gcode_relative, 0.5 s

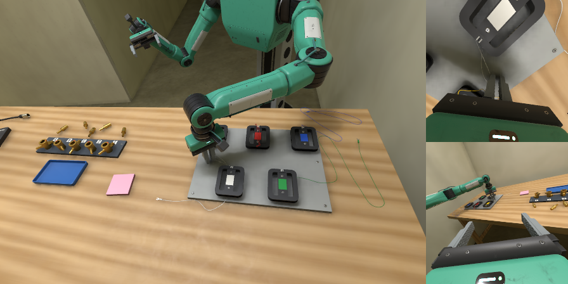R 573 -227 186, 39 91 -16, 90 -41 -14, 110. L 758 350 24, 0 -1 -100, 95 -31 1, 9. Camera 1005 723 586, -40 -55 -74, -71 70 -13

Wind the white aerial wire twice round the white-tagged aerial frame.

T1 G91 G1 X-0.5 Y0.1 Z0.2 A0.0 B0.0 C-0.1 S110.0
T2 G91 G1 X17.7 Y-22.0 Z-0.8 A-0.2 B0.3 C3.8 S9.0
